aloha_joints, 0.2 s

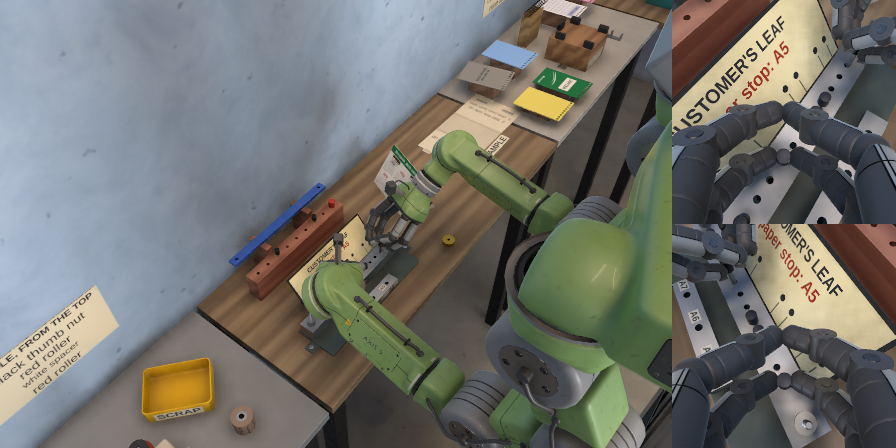R joints 8 -26 73 49 73 -98 47, 536 -87 80, 30 64 -70, 90 -43 0, 0, tips 18 -7 146, 18 6 146, -18 12 147, -18 -12 147. L joints -4 -28 64 64 62 -87 60, 536 26 79, 39 -59 -70, -83 -56 0, 0, tips 18 5 146, 18 -8 146, -18 -12 147, -18 12 147. Torso joints 763. Base. Camera 20 602 1078, 46 -50 -74, -77 -64 -5
[-0.063, -0.485, 1.116, 1.124, 1.074, -1.511, 1.054, 0.00, 0.018, 0.005, 0.146, 0.018, -0.008, 0.146, -0.018, -0.012, 0.147, -0.018, 0.012, 0.147, 0.131, -0.457, 1.277, 0.862, 1.275, -1.718, 0.825, 0.00, 0.018, -0.007, 0.146, 0.018, 0.006, 0.146, -0.018, 0.012, 0.147, -0.018, -0.012, 0.147, 0.763, 0.000, 0.000, 0.000]

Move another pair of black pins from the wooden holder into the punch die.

[-0.063, -0.481, 1.106, 1.119, 1.071, -1.501, 1.040, 0.00, 0.018, 0.002, 0.145, 0.018, -0.004, 0.145, -0.018, -0.006, 0.145, -0.018, 0.006, 0.145, 0.130, -0.453, 1.265, 0.859, 1.270, -1.707, 0.813, 0.00, 0.018, -0.005, 0.145, 0.018, 0.003, 0.145, -0.018, 0.005, 0.144, -0.018, -0.005, 0.144, 0.763, 0.000, 0.000, 0.000]
